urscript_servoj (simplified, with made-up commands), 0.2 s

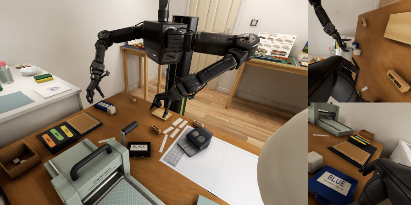R joints 80 26 -113 94 51 -21 65, 502 41 45, -16 33 -93, 81 58 7, 81, tips 13 -7 104, 20 86 105, 5 87 106, -9 34 55, -18 33 50. L joints 84 132 -115 134 118 -28 -112, 267 403 122, 54 20 -82, -35 94 0, 48, tips 13 2 105, 12 -81 105, 5 -37 63, -8 -34 55, -18 -33 50. Torso joints 685. Base. Camera 533 894 520, -38 -76 -53, -90 43 4
right: servoj([1.3972, 0.4523, -1.9745, 1.6339, 0.8936, -0.3693, 1.1314])
right: rq_move(0)
right: set_thumb([0.013, -0.007, 0.104])
right: set_index([0.020, 0.086, 0.105])
right: set_middle([0.005, 0.087, 0.106])
right: set_ring([-0.009, 0.034, 0.055])
right: set_little([-0.018, 0.033, 0.050])
left: servoj([1.4629, 2.3049, -2.0158, 2.3375, 2.0607, -0.4869, -1.9469])
left: rq_move(103)
left: set_thumb([0.013, 0.002, 0.105])
left: set_index([0.012, -0.081, 0.105])
left: set_middle([0.005, -0.037, 0.063])
left: set_ring([-0.008, -0.034, 0.055])
left: set_little([-0.018, -0.033, 0.050])
set_torso([0.685])
set_base([0.000, 0.000, 0.0000])

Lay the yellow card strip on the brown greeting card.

right: servoj([1.4513, 0.4719, -1.9926, 1.6645, 0.9554, -0.3680, 1.1055])
right: rq_move(1)
right: set_thumb([0.013, -0.007, 0.105])
right: set_index([0.020, 0.086, 0.106])
right: set_middle([0.005, 0.086, 0.105])
left: rq_move(105)
left: set_index([0.012, -0.080, 0.105])
left: set_ring([-0.008, -0.034, 0.056])
set_base([0.000, 0.000, 0.0001])
